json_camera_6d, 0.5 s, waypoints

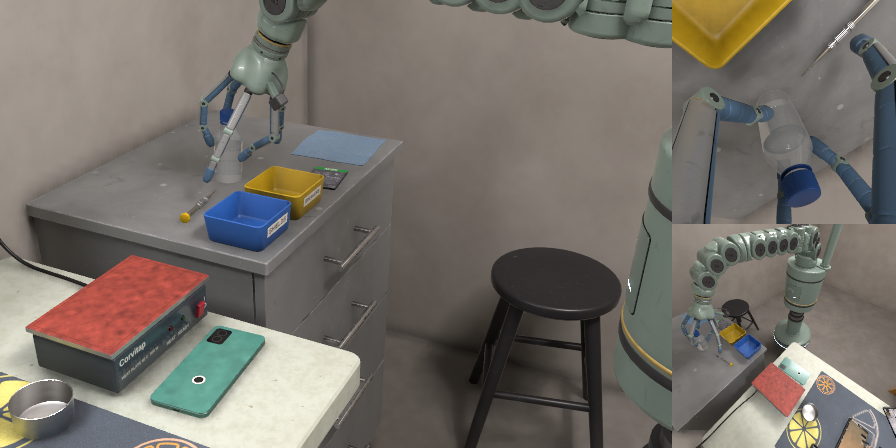R -183 -134 1286, -40 71 58, -78 -59 18, 47, tips 0 -28 191, 102 -33 189, 18 24 191, -18 25 191, -102 -33 190. Camera 580, 1 -90 -45
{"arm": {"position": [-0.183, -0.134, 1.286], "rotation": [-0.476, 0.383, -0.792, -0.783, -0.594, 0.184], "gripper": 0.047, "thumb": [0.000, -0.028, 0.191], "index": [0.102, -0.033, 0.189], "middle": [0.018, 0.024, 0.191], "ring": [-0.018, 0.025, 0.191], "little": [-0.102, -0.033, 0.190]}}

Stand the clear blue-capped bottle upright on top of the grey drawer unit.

{"arm": {"position": [-0.176, -0.170, 1.262], "rotation": [-0.476, 0.383, -0.791, -0.783, -0.594, 0.184], "gripper": 0.056, "thumb": [0.000, -0.035, 0.191], "index": [0.111, -0.036, 0.184], "middle": [0.021, 0.030, 0.191], "ring": [-0.022, 0.030, 0.191], "little": [-0.111, -0.036, 0.185]}}
